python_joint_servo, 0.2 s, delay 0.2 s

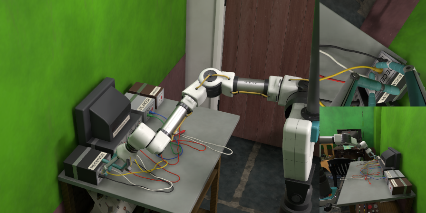R joints 96 -2 -115 74 61 -61 89, 762 160 44, 55 2 -84, 84 4 55, 44, tips 0 53 154, 14 7 199, -15 6 197. Torso joints 292. Base. Camera -84 1517 1454, 34 -76 -56, -92 -40 -1
arm.servo_j([1.671, -0.043, -2.008, 1.299, 1.068, -1.061, 1.560])
arm.gripper.move(0.044)
arm.move_thumb(0.000, 0.053, 0.154)
arm.move_index(0.014, 0.007, 0.199)
arm.move_middle(-0.015, 0.006, 0.197)
torso.move(0.292)
base.move(0.000, 0.000, 0.000)

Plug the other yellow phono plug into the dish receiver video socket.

arm.servo_j([1.670, -0.044, -2.008, 1.298, 1.068, -1.061, 1.561])
arm.gripper.move(0.037)
arm.move_index(0.008, 0.003, 0.200)
arm.move_middle(-0.010, 0.002, 0.200)
